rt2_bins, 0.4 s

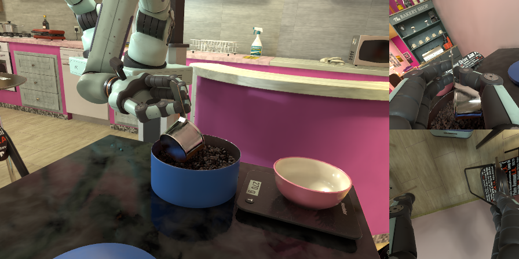R 659 62 977, 0 0 -100, 0 100 0, 152, tips 0 -92 177, 15 90 178, -15 90 178. L 404 701 944, -3 100 2, 91 4 -41, 0, tips 0 8 176, 15 -11 177, -15 -10 178. Camera 760 1061 1074, -71 -62 -33, -67 74 6

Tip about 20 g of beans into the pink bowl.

0 128 128 128 128 128 128 0 128 128 128 128 128 128 128 128 128 116 130 128 126 88 136 255 128 128 128 128 128 128 128 128 128
